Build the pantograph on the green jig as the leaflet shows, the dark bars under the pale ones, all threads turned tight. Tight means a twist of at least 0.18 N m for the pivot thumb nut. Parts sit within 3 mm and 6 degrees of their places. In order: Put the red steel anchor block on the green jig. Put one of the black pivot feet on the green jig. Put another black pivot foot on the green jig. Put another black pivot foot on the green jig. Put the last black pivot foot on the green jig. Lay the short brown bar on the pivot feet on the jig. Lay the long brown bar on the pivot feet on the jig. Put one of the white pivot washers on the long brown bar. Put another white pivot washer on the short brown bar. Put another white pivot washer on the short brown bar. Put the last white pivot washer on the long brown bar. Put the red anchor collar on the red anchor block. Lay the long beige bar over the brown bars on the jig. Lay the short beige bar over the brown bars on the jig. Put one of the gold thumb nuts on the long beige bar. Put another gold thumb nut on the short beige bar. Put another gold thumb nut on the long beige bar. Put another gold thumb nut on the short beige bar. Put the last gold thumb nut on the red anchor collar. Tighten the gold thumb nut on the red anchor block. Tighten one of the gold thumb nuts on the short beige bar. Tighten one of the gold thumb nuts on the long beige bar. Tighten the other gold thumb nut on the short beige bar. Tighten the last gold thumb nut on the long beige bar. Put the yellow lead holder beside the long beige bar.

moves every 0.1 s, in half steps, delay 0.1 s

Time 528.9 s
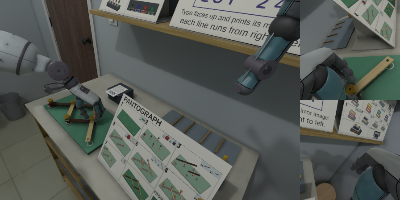C535 R549521296500600500600500507119t521486652i530630654m506630655e565496192 L438635403500600500400500506028t521466653i534418655m509418654e319526375

L500502500500500498500
hold
hold
Lt500497500i499505499m500502500
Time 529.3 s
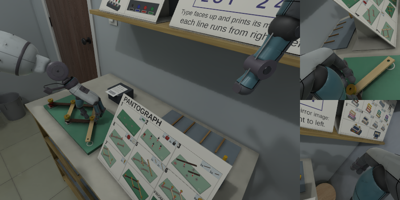C535 R549521296500600499600500507119t521486652i530630654m506630655e565496192 L438635403501600500400501506028t521466653i534418655m509418654e319526375

Lt500495500i499507499m500504500
Li500506500
Lt500496500i500500501m500504500
Lt500499500i500500499m500499500
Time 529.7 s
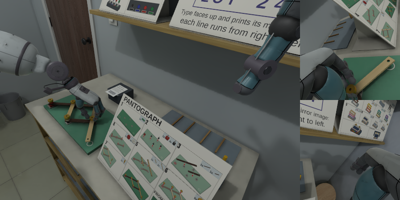C535 R549521296500600500600500507119t521486652i530630654m506630655e565496192 L438635403501600500400501506020t521463653i534423655m509421654e319526375

Lt501496499i499502499m500501500
Lt501493498i499505499m500502499
Lt501493498i499505499m500503499
L500500500500512500500t501493498m500503499
L498500500500538502500t500491498i499506499m500504499
L500500502500558500500
